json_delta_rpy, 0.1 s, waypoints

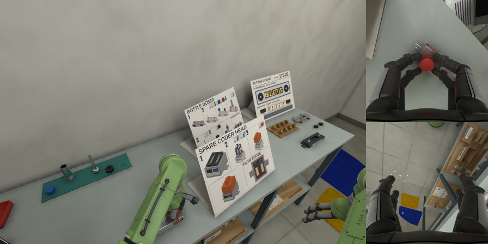R 402 -467 969, 0 0 -100, 57 82 0, 126, tips 18 -74 147, 18 74 147, -18 74 147, -18 -74 147. L 460 61 915, 0 0 -100, -93 36 0, 22, tips 19 19 146, 18 -19 147, -18 -19 146, -18 18 147. Base. Head 4 36. Camera 120 5 1590, 81 6 -59, 7 -100 0

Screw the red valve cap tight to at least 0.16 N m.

{"right": {"position": {"x": -0.1, "y": 0.4, "z": 0.1}, "index": {"index_x": 0.0, "index_y": -0.1, "index_z": 0.0}, "middle": {"middle_x": 0.0, "middle_y": -0.1, "middle_z": 0.0}, "ring": {"ring_x": 0.0, "ring_y": 0.1, "ring_z": 0.0}}, "left": {"position": {"x": -0.2, "y": 0.2, "z": 0.2}, "rotation": {"roll": -0.1, "pitch": -0.4, "yaw": 49.0}, "index": {"index_x": 0.0, "index_y": -0.3, "index_z": 0.1}, "middle": {"middle_x": 0.0, "middle_y": 0.7, "middle_z": 0.1}, "ring": {"ring_x": 0.0, "ring_y": -0.1, "ring_z": 0.0}}, "base": {"forward": 0.1, "left": -0.8, "turn_left": 0.0}, "head": {"pan": -0.3, "tilt": -0.1}}
